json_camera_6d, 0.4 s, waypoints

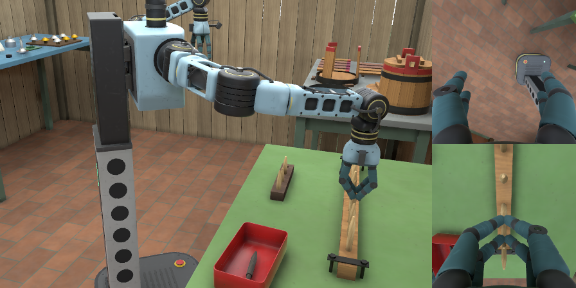R 343 115 1059, -1 92 38, 95 13 -27, 0, tips 18 -5 131, 19 6 132, -19 8 131, -19 -6 132. L -64 -380 1810, -2 93 38, 31 36 -88, 112, tips 19 66 131, 19 -66 131, -19 -66 131, -19 66 131. Base. Camera 642, 1 -93 -38
{"right": {"position": [0.343, 0.115, 1.059], "rotation": [0.299, -0.364, 0.882, 0.954, 0.126, -0.271], "gripper": 0.000, "thumb": [0.018, -0.005, 0.131], "index": [0.019, 0.006, 0.132], "middle": [-0.019, 0.008, 0.131], "ring": [-0.019, -0.006, 0.132]}, "left": {"position": [-0.064, -0.380, 1.810], "rotation": [0.951, -0.103, 0.292, 0.309, 0.364, -0.878], "gripper": 0.112, "thumb": [0.019, 0.066, 0.131], "index": [0.019, -0.066, 0.131], "middle": [-0.019, -0.066, 0.131], "ring": [-0.019, 0.066, 0.131]}, "base": [0.000, 0.000, 0.000]}

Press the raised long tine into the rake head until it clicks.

{"right": {"position": [0.342, 0.130, 1.066], "rotation": [0.299, -0.362, 0.883, 0.954, 0.126, -0.271], "gripper": 0.000, "thumb": [0.018, 0.000, 0.128], "index": [0.019, -0.004, 0.127], "middle": [-0.019, 0.000, 0.127], "ring": [-0.019, 0.004, 0.127]}, "left": {"position": [-0.065, -0.380, 1.811], "rotation": [0.951, -0.104, 0.292, 0.309, 0.364, -0.879], "gripper": 0.112, "thumb": [0.019, 0.066, 0.131], "index": [0.019, -0.066, 0.131], "middle": [-0.019, -0.066, 0.131], "ring": [-0.019, 0.066, 0.131]}, "base": [0.000, 0.000, 0.000]}
